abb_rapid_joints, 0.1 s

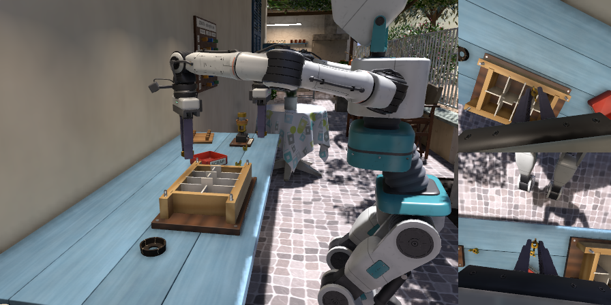R joints 103 4 -91 82 -78 92 -110, 436 43 133, 0 0 -100, -13 99 0, 18. L joints 108 45 -106 64 103 -92 60, 563 377 134, 1 0 -100, 68 -73 1, 18. Torso joints 285. Base. Camera 87 1235 403, 36 -89 -26, -93 -37 -1
T_ROB_R: MoveAbsJ [102.7,4.4,-91.1,81.6,-77.5,91.9,-110.2], vmax, fine, tool0;
T_ROB_R: g_MoveTo 17.9;
T_ROB_L: MoveAbsJ [107.8,45.3,-106.4,64.3,102.6,-92.0,60.2], vmax, fine, tool0;
T_ROB_L: g_MoveTo 17.9;
Set_torso [285.1];
Set_base [0.0,0.0,0.0];

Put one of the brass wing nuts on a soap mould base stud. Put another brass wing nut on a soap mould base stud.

T_ROB_R: MoveAbsJ [102.5,4.5,-91.1,81.2,-77.4,91.9,-110.6], vmax, fine, tool0;
T_ROB_R: g_MoveTo 0.4;
T_ROB_L: MoveAbsJ [107.4,44.5,-106.5,63.1,102.7,-92.1,59.8], vmax, fine, tool0;
T_ROB_L: g_MoveTo 0.4;
Set_base [4.1,-0.2,0.9];
